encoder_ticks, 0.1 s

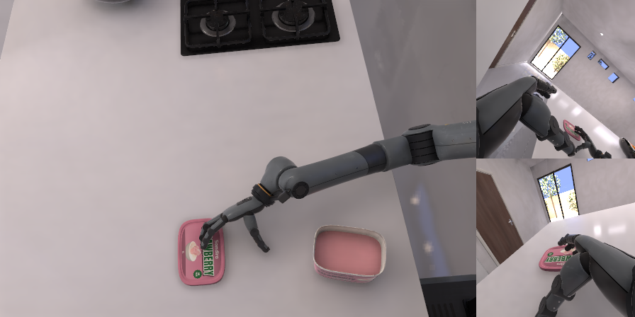R joints 30 28 -17 76 68 -36 24, 734 -139 31, 17 80 -57, 98 -11 14, 96, tips 17 -30 113, 31 122 113, 6 123 114, -20 123 110. L joints -22 32 28 137 -101 44 -125, 451 223 274, 47 -86 -19, -88 -47 -4, 96, tips 17 13 122, 29 -106 124, 6 -107 125, -18 -107 121. Torso joints 717. Camera 671 247 1166, 3 -49 -87, -100 6 -7
2393,2362,1849,2918,2827,1639,2323,96,17,-30,113,31,122,113,6,123,114,-20,123,110,1799,2414,2365,3606,894,2548,622,96,17,13,122,29,-106,124,6,-107,125,-18,-107,121,717

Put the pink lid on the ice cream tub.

2393,2361,1849,2913,2829,1638,2322,96,17,-30,113,31,122,113,6,123,114,-20,123,111,1801,2415,2364,3605,893,2548,623,96,17,13,122,29,-106,124,6,-107,125,-18,-107,121,717
